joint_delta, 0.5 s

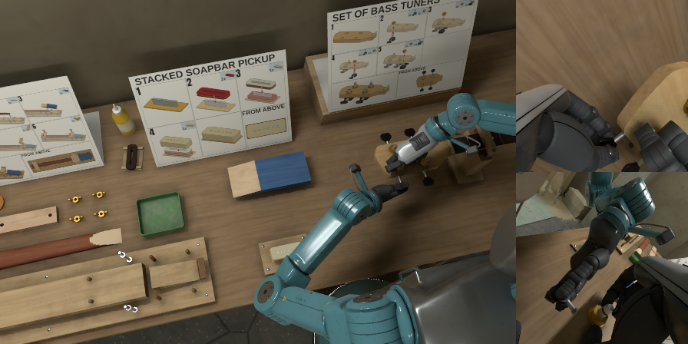R joints 84 29 -88 94 111 -55 -49, 422 -3 153, -3 11 -99, -23 97 11, 17, tips 18 23 106, 17 68 108, 6 43 74. L joints 22 32 -41 126 56 -67 154, 372 -4 132, 18 -98 -7, -6 -8 100, 0, tips 16 -39 124, 24 -55 125, 7 -54 125. Torso joints 359. Base. Camera 55 451 1273, 36 -7 -93, -20 -98 0

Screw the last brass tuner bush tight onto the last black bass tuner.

R478424537365577336270492t500507500i501496499m500500499 L500500500500501500499501t500487496i498509497m499506497 B500500500
